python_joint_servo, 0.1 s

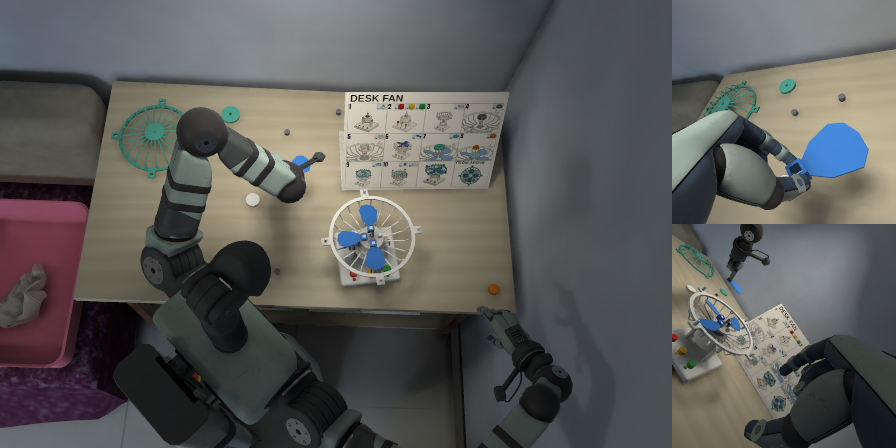R joints 152 74 40 89 47 -60 -115, 461 -332 310, 13 36 -92, 33 86 39, 35, tips 12 7 104, 13 72 105, 6 37 62, -9 34 55. L joints 146 17 34 128 67 -11 94, 436 259 191, 30 -11 -95, 2 -99 12, 5, tips 13 -27 105, 13 -50 105, 6 -38 53, -8 -36 47. Torso joints 700. Base. Camera -7 -260 1580, 29 23 -93, 71 -70 5
right.servo_j([2.645, 1.284, 0.701, 1.561, 0.823, -1.041, -2.007])
right.gripper.move(0.035)
right.move_thumb(0.012, 0.007, 0.104)
right.move_index(0.013, 0.072, 0.105)
right.move_middle(0.006, 0.037, 0.062)
right.move_ring(-0.009, 0.034, 0.055)
left.servo_j([2.543, 0.299, 0.598, 2.231, 1.176, -0.193, 1.633])
left.gripper.move(0.005)
left.move_thumb(0.013, -0.027, 0.105)
left.move_index(0.013, -0.050, 0.105)
left.move_middle(0.006, -0.038, 0.053)
left.move_ring(-0.008, -0.036, 0.047)
torso.move(0.700)
base.move(0.000, 0.000, 0.000)

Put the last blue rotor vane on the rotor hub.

right.servo_j([2.645, 1.282, 0.702, 1.561, 0.823, -1.042, -2.005])
right.move_thumb(0.013, 0.007, 0.104)
left.servo_j([2.533, 0.183, 0.728, 2.193, 1.184, -0.210, 1.601])
left.gripper.move(0.000)
left.move_thumb(0.014, -0.039, 0.101)
left.move_index(0.014, -0.040, 0.102)
left.move_middle(0.006, -0.038, 0.052)
left.move_ring(-0.008, -0.036, 0.046)
torso.move(0.699)
